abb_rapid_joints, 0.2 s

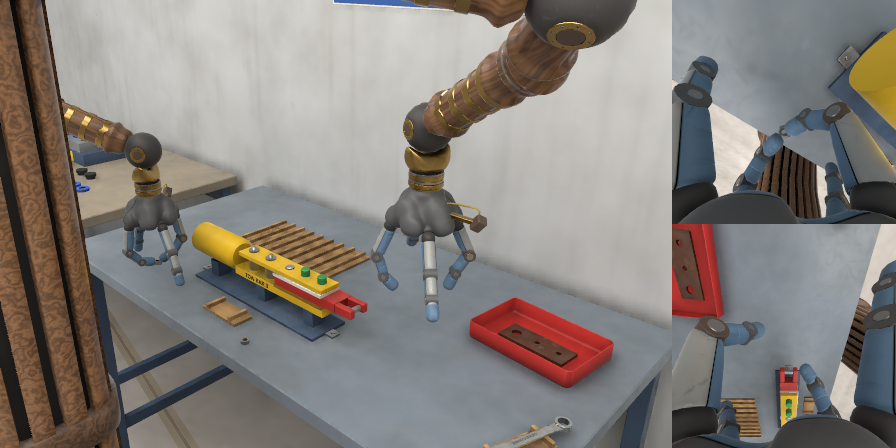R joints 63 85 -129 120 63 -60 -69, 488 -314 202, 0 0 -100, -71 70 0, 79, tips 0 -50 179, 144 0 160, 0 49 179, -144 0 160. L joints 94 63 -142 118 37 -66 -138, 338 366 58, 0 0 -100, 99 -12 0, 11, tips 0 16 162, 120 0 175, 0 -15 162, -120 0 176. Torso joints 633. Base. Camera -339 -927 735, 65 65 -38, 71 -71 0
T_ROB_R: MoveAbsJ [63.0,84.9,-128.8,120.5,62.9,-60.1,-68.7], vmax, fine, tool0;
T_ROB_R: g_MoveTo 79.4;
T_ROB_R: Set_thumb [0.0,-49.7,178.8];
T_ROB_R: Set_index [143.7,0.2,159.6];
T_ROB_R: Set_middle [0.0,49.3,178.6];
T_ROB_R: Set_ring [-143.7,0.3,159.7];
T_ROB_L: MoveAbsJ [94.5,62.8,-141.8,118.1,36.7,-66.1,-137.7], vmax, fine, tool0;
T_ROB_L: g_MoveTo 11.1;
T_ROB_L: Set_thumb [0.0,15.5,162.2];
T_ROB_L: Set_index [119.9,-0.1,175.4];
T_ROB_L: Set_middle [0.1,-15.1,162.3];
T_ROB_L: Set_ring [-120.2,0.1,175.6];
Set_torso [632.9];
Set_base [0.0,0.0,0.0];

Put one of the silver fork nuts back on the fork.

T_ROB_R: MoveAbsJ [63.0,84.9,-128.8,120.4,62.9,-60.1,-68.7], vmax, fine, tool0;
T_ROB_R: g_MoveTo 79.7;
T_ROB_R: Set_thumb [0.0,-49.6,178.8];
T_ROB_R: Set_index [147.0,0.2,156.5];
T_ROB_R: Set_middle [0.0,50.2,179.1];
T_ROB_R: Set_ring [-146.3,0.3,157.2];
T_ROB_L: MoveAbsJ [94.9,61.6,-137.5,123.6,38.1,-73.6,-130.2], vmax, fine, tool0;
T_ROB_L: g_MoveTo 0.0;
T_ROB_L: Set_thumb [0.0,11.7,159.3];
T_ROB_L: Set_index [116.9,-0.1,176.4];
T_ROB_L: Set_middle [0.1,-10.1,159.1];
T_ROB_L: Set_ring [-119.1,0.1,176.2];
Set_base [0.1,0.0,0.0];
